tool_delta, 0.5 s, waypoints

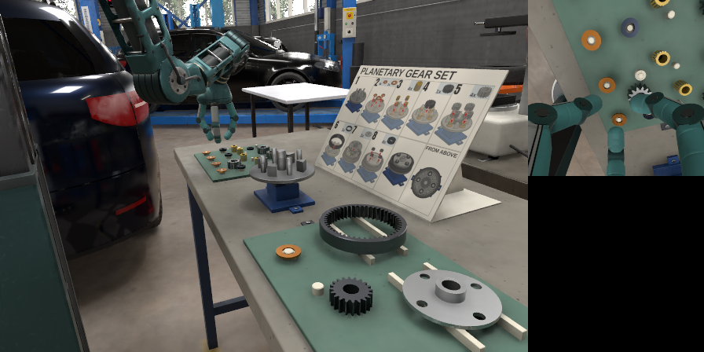R -140 227 1024, 0 100 0, 89 0 -45, 35, tips 0 -26 153, 22 13 152, -22 13 152. Base. Camera 318, -2 32 95, 100 5 0

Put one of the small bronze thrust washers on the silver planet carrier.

R495485498500500503501t500500500i500500500m500500500 B500500500
